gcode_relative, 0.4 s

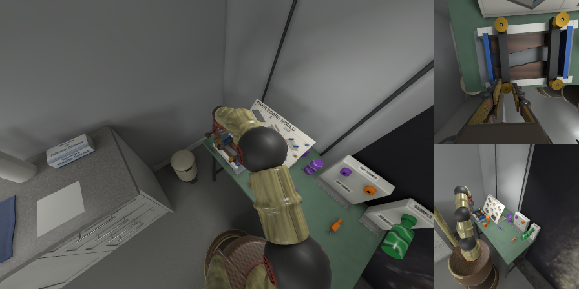R 417 577 88, -1 0 -100, -22 -98 0, 25. Base. Camera 27 247 874, 41 37 -83, 67 -74 0

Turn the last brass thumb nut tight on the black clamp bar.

G91 G1 X-0.2 Y0.5 Z0.7 A-0.2 B-0.3 C-48.4 S0.0
M100 (base) -0.1 0.0 0.1
